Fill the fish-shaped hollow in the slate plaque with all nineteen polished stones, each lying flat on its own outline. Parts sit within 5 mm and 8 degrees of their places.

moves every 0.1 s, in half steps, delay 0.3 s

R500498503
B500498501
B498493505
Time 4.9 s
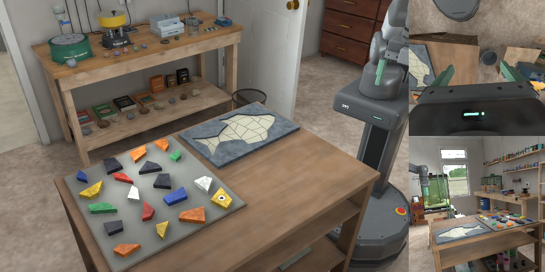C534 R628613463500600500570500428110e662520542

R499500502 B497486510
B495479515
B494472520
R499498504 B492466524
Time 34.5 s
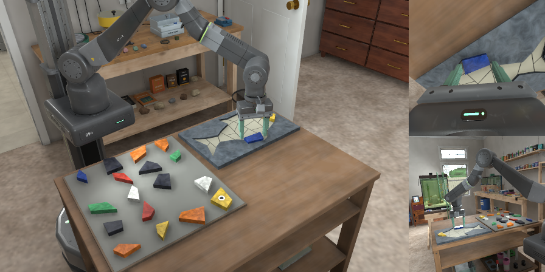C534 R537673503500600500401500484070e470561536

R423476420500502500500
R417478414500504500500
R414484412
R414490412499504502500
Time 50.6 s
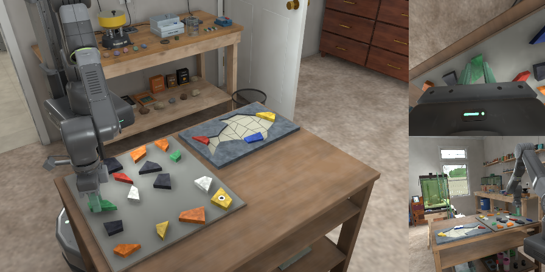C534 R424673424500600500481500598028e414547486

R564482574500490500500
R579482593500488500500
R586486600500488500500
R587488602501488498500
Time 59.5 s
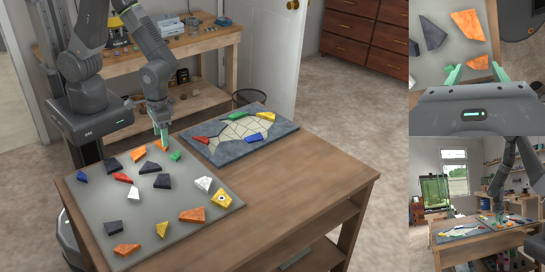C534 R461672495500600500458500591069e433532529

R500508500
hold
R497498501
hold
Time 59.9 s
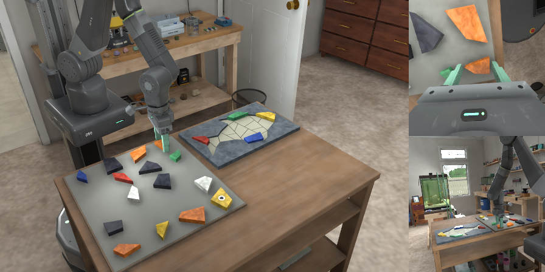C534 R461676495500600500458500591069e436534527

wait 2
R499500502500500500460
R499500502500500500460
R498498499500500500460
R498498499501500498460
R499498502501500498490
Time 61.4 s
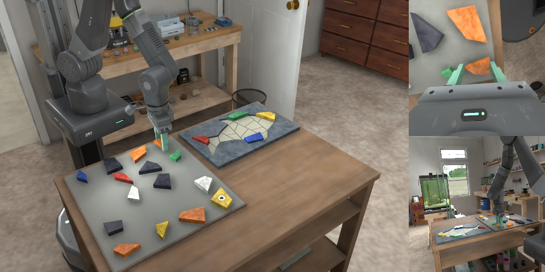C534 R460674495500600500458500591060e434533528

R580476513500508500500
R597486514500510500500
R606494515500512500500
R606500515500512500500
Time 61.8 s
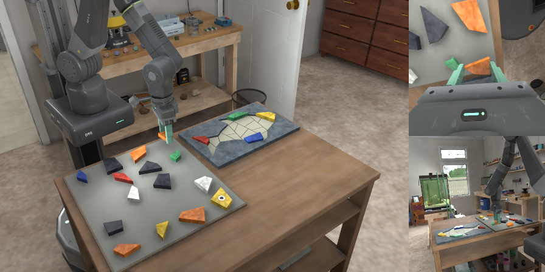C534 R469666496500600500461500592060e433531532

R604506516501512498500
R586514514499510497500
R562524511499506497500
R535524505501504498500
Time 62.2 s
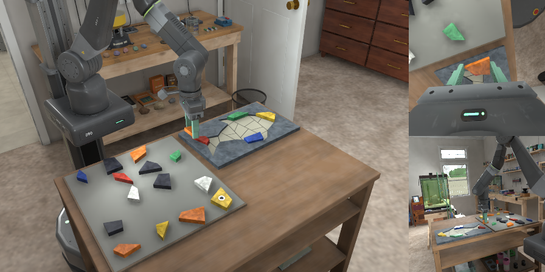C534 R489665498499600500468500595060e442535534

R513514501
R500504500
hold
hold
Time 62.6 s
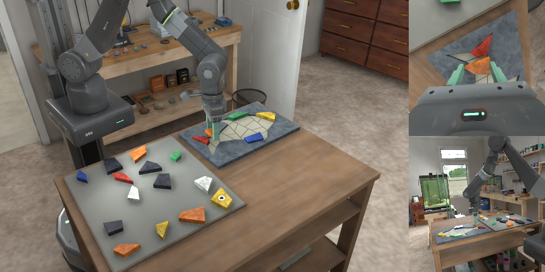C534 R504670501500600500473500596060e452542534

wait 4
R496498500
hold
hold
hold
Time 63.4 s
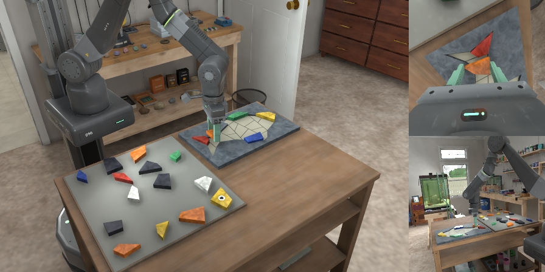C534 R504671501500600500473500596060e452543534

R497500501
R498504499
R498508499
R498508499
R497506501
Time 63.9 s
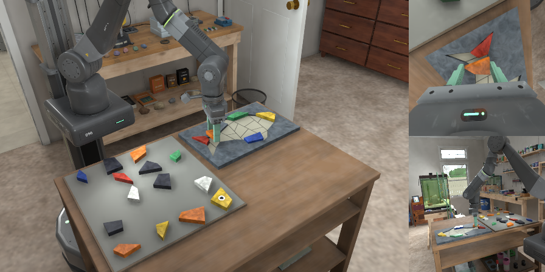C534 R504671501500600500473500596060e452543534

R496504500
R496502500
R496502500
R497502501
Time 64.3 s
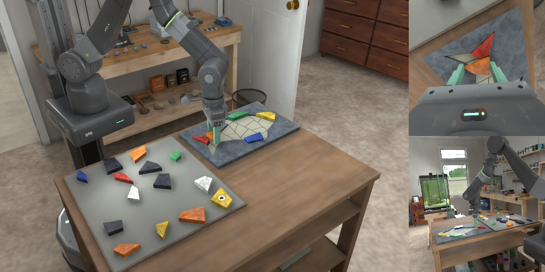C534 R504673500500600501473500596060e453544534

R498502499
R498504499
R497506501
R497504501
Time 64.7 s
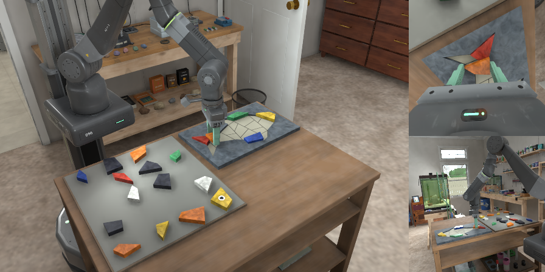C534 R504674500500600500473500596060e454544533

R497502501
R499502502
R498502503
hold
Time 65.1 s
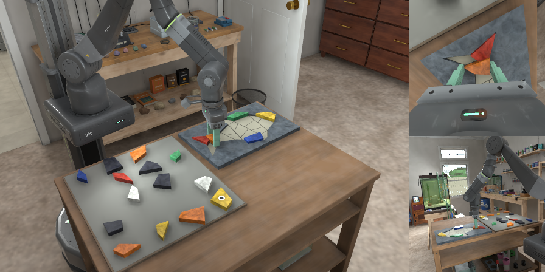C534 R504676500500600500473500596060e455545533

hold
hold
R499498502500502500510
R499498502500502500505
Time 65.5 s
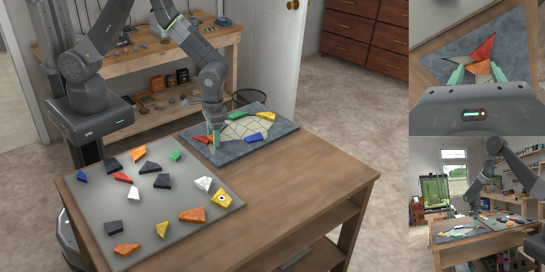C534 R504676501500600500473500596060e455546533

hold
hold
hold
hold
R498490499
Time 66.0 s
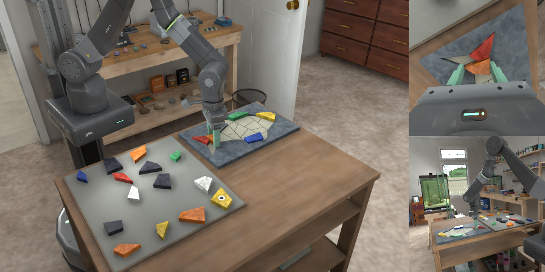C534 R504676501500600500474500597060e455546533

R498476499
R487464494498502499500
R470458483498508499500
R444460465500520500500
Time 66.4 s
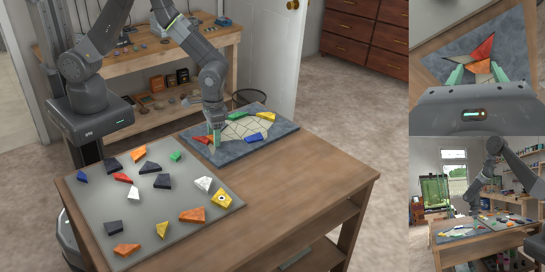C534 R504674501500600501474500597065e454544534

R415466444502530501500
R397476430500536500500
R391486426500538500500
R388492427500540500500
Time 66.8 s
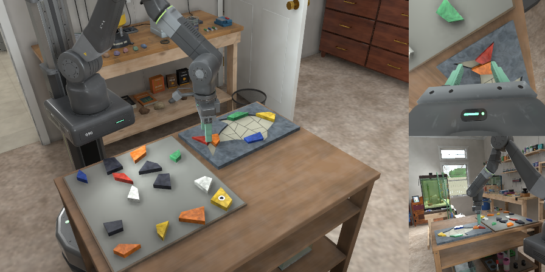C534 R493666493500600500488500599065e444538531

R387496424499540502500
R387500424499540502500
R387500424499540502500
R388504427499540502500
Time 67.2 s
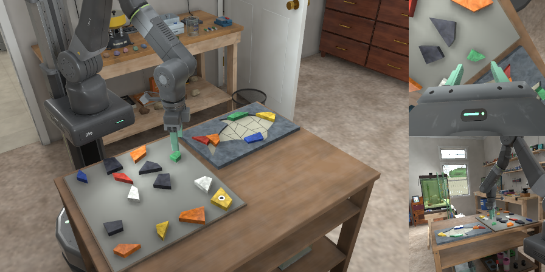C534 R472664479501600500514499599065e435534525

R393508430499540502500
R410512440500532500500
R434516455500522500500
R462514474497514501500
